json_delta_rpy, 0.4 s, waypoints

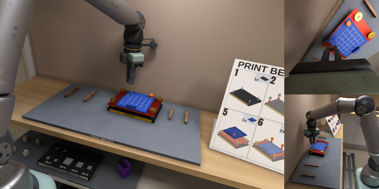R 522 -157 959, -1 0 -100, -73 -68 0, 15. Camera -142 -354 1261, 87 18 -46, 25 -96 9

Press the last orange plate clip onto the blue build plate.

{"arm": {"position": {"x": 8.6, "y": -5.7, "z": -8.5}, "rotation": {"roll": -0.2, "pitch": -0.4, "yaw": 0.6}, "grip": 0.00}}
